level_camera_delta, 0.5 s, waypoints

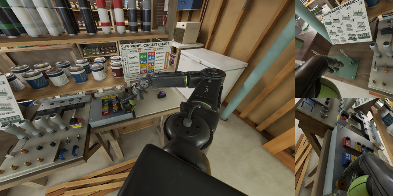R -116 450 425, -1 100 0, -100 -1 3, 13, tips 17 28 124, 15 67 125, 6 44 70, -10 41 62, -22 41 56. L -551 214 60, 0 100 0, 88 0 -48, 96, tips 15 12 123, 21 -106 124, 4 -106 125, -13 -107 122, -28 -104 102. Base. Head -61 40. Camera 1360, 0 64 77, 100 0 0

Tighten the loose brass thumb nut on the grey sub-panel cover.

R500500501499500499491t483508499i516493499m500500499r500500500l501500500 L500500500500500500500 B500500499
